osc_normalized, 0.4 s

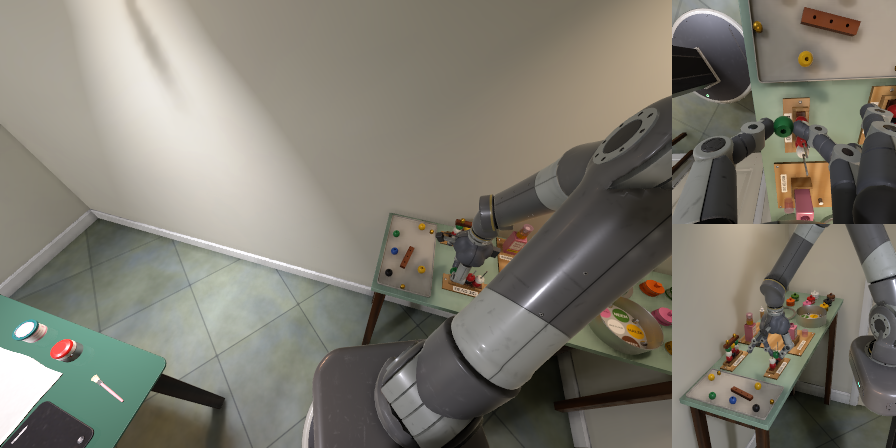R 401 -272 136, 0 0 -100, 88 -47 0, 21, tips 0 -24 176, 30 103 173, 0 21 178, -30 101 174. Base. Camera 15 149 894, 62 -6 -78, -10 -100 0

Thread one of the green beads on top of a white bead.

[0.103, -0.299, 0.085, -0.004, -0.005, 0.125, 0.92, 0.000, 0.000, 0.000, 0.000, -0.011, 0.003, 0.000, 0.000, 0.000, 0.000, -0.021, 0.012, 0.000, 0.000, 0.000]
